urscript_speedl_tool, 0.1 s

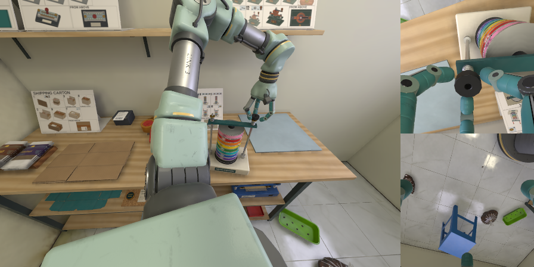R 393 326 -508, 1 100 0, 15 0 99, 140, tips 0 -79 146, 67 39 146, -68 39 147. L 237 318 481, 0 100 0, -96 0 -27, 37, tips 0 26 146, 23 -13 146, -23 -14 147. Base. Head 74 41. Camera 646, 0 66 76, 100 0 0

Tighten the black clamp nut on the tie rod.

speedl(in_tool([0.000, 0.000, 0.000, 0.00, 0.00, 0.00]), a=5) # right
rq_move(5) # right
set_thumb([0.000, 0.000, 0.000]) # right
set_index([0.000, 0.000, 0.000]) # right
set_middle([0.000, 0.000, 0.000]) # right
speedl(in_tool([-0.004, 0.006, 0.003, -0.02, 0.00, 0.75]), a=5) # left
rq_move(197) # left
set_thumb([0.000, -0.041, 0.000]) # left
set_index([-0.031, 0.020, 0.000]) # left
set_middle([0.041, 0.030, 0.001]) # left
set_base([0.000, 0.000, 0.00])
set_head([0.00, 0.00])
